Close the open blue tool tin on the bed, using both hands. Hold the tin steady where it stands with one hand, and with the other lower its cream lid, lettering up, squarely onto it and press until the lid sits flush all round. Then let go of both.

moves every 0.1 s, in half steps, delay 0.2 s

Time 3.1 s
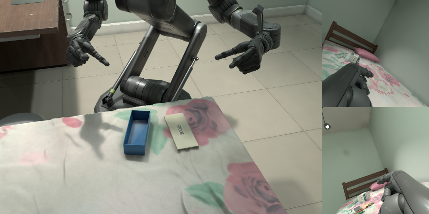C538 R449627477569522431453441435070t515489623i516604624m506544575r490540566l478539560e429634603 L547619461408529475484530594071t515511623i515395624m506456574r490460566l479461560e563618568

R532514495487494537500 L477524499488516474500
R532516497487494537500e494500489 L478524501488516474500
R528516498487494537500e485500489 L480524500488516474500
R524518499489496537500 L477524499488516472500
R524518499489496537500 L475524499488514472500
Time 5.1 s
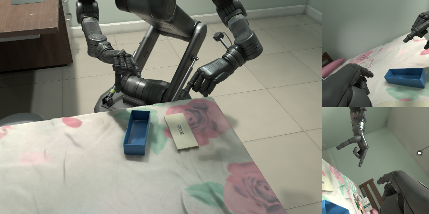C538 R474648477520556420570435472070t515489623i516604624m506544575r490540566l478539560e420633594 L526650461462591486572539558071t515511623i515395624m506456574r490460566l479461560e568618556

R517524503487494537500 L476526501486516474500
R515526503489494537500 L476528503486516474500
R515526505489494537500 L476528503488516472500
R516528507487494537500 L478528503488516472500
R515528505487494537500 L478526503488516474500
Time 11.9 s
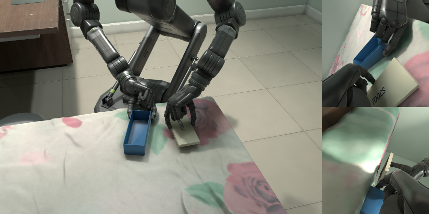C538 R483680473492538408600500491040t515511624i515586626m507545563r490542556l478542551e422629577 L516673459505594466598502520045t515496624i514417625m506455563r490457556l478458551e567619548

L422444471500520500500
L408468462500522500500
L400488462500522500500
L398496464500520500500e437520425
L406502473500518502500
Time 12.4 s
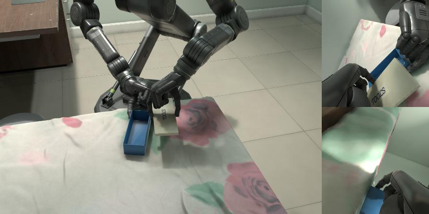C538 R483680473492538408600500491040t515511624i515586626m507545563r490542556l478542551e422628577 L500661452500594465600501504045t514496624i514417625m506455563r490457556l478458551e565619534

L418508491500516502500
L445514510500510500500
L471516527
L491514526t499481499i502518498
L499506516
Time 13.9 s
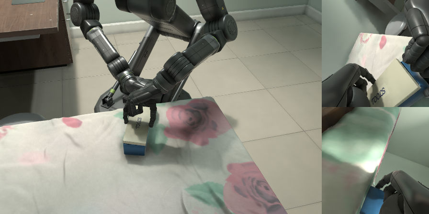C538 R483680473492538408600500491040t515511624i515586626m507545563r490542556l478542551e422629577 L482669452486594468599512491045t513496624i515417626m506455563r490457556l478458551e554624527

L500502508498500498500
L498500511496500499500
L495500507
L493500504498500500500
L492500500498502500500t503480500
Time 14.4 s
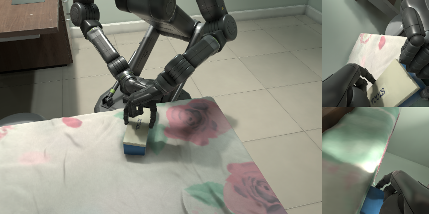C538 R483680473492538408600500491040t515511624i515586626m507545563r490542556l478542551e422629577 L481671453486593467599512491045t512496624i515417625m506455563r490457556l478458551e554624528

L490498500500502498500
L492498500499502494500
L494500501498500490500
L496504501499500488500
L498506502499498488500
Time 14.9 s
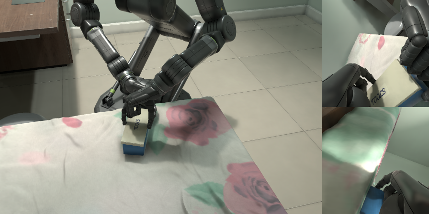C538 R483680473492538408600500491040t515511624i515586626m507545563r490542556l478542551e422629578 L480671453487593466599510490045t513496624i515417625m506455563r490457556l478458551e553624527

L500506502500498492500
L500504502499498494500
hold
hold
hold
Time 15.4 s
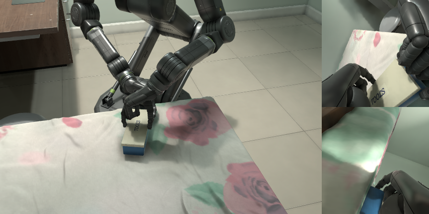C538 R483680473491538408600500491040t515510624i515586626m507545563r490542556l478542551e422629577 L480672453495594465600502491045t512496624i515417625m506455563r490457556l478458551e552624526

Lt502490500i501509499
L498498500t501500500i500501500
Lt500501500i500499500
L498500500t500502500i500499500
L500508500t500502500i500498500
L504518499t500502500i500497500e493504508
L504524499t501508500i500489500m500501504r500501504l501502502
L504524499t502512499i500488500m500501506l501502503
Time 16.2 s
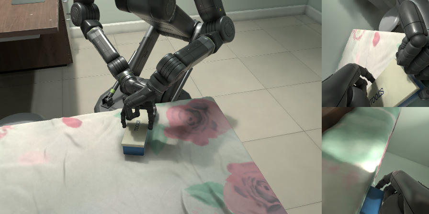C538 R483680473492538408600500491040t515510624i515586626m507545563r490542556l478542551e422629577 L481675453495594466600502491050t512500624i515414625m506455563r490457556l478458551e551625527

L500520502t502509499m500500507r500502507l501502505
L500516500t502503500i500493500m500500506l500501503
L498514500t501499501m500500506r500500504
L500514502m500501504r500500502l500500502
L500520502m500500503r500500502
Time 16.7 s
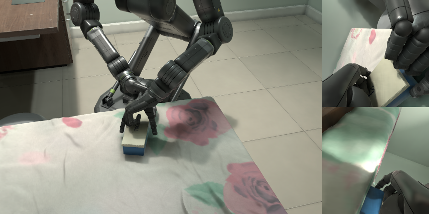C538 R483680473492538408600500491040t515510624i515586626m507545563r490542556l478542551e422629577 L481679453495594465600502491067t515510624i515399625m506457571r490459563l478461556e550625527

L500524502m500499503r500500502
L500526502m500499504r500500502l501500502
L502528502
Lr500501501
Ll500500501
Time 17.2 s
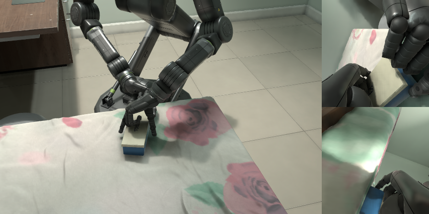C538 R483680473492537408600501491040t515510624i515586626m507545563r490542556l478542551e422628577 L481680453493593464600504491066t515509624i515398625m506458572r490459566l479461558e550625528

Lm500498505
hold
Rt500513499i501487499r500501500 L500524500m499497505
Rt500504500i500496500r500501500 L500510500
Rt500499500i500501500r500499500 L498494500m499497506
Rt500499500i500502500r500499500 L496476501m499497506
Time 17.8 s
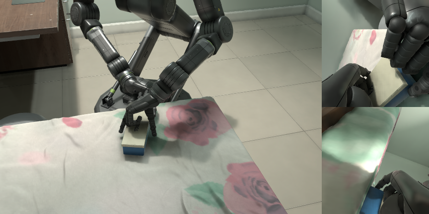C538 R483680473492537408600500491040t515510624i515586626m507545563r490543556l478542551e422628577 L481680453492593464599505491066t515509624i515398625m506458572r490460567l478461559e550625528

R498494502t500499500i500502500 L496456501m500497505
R500480508t500498500i500502500 L500432502500500498500m500500499
R501464514t500493500i500506500m500499502r500500501l500499501 L503416505m501501497e517490492
R501446524t500488500i500511500m500499505r500498503 L508404507m500502496e520488490
R496430529t500485499i500515498m500498507r500499506l501498505e506516558 L510404508e522486487
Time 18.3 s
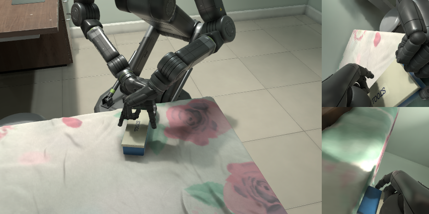C538 R483677474492538408600500491046t515506624i515590626m507545563r490542556l478541551e423630581 L481667453495594465600502491067t515509624i515398625m506455577r490460567l478461559e553624526

R489420537t500488499i500510498m500499507l501499504e499512562 L512414508m500501499e521484485
R484416542m500500506r500500503e497510562 L509430506
R484426542r500500502l501499503e502508557 L505460505
R487440533m499501503r500500502e501504545 L500484502
R492464520r500500502l501499503e501502524
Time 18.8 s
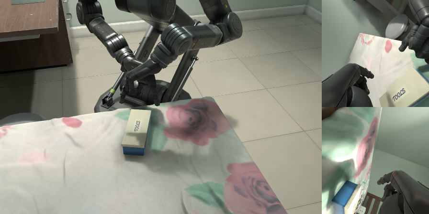C538 R481660483492538408600501491069t515490624i515604624m507543572r490541562l478540555e423633594 L484649455495594465600502491067t515509624i515398625m506457575r490460567l479461559e557621523

R495486507m500500501r500500502l500500502e502500510
R498498500r500500502e502500502
Re502500500
Rl500500501
hold
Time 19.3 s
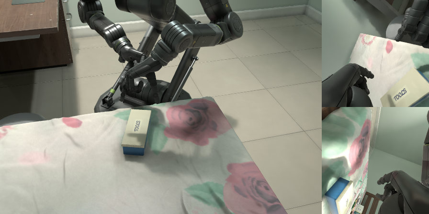C538 R480654486492538408600501491069t515490624i515604624m506544574r490540565l479539559e423633600 L484648455495594465600502491067t515509624i515398625m506457575r490460567l479461559e558620523

hold
L498498500
hold
hold
hold
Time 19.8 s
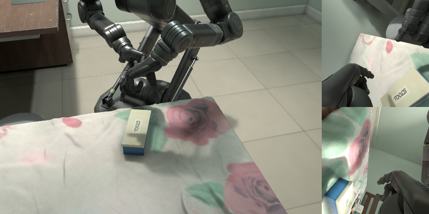C538 R480654486492538408600500491069t515490624i515604624m506544574r490541566l479539560e423634600 L483648455495594465600502491067t515509624i515398625m506457575r490460567l479461559e558620523

hold
hold
hold
hold
hold
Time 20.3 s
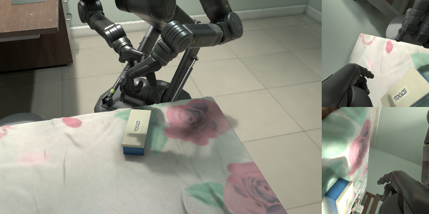C538 R480654486492538408600500491069t515490624i515604624m506544574r490541566l479539560e423634600 L483648455495594465600502491067t515509624i515398625m506457575r490460567l479461559e558620523

done
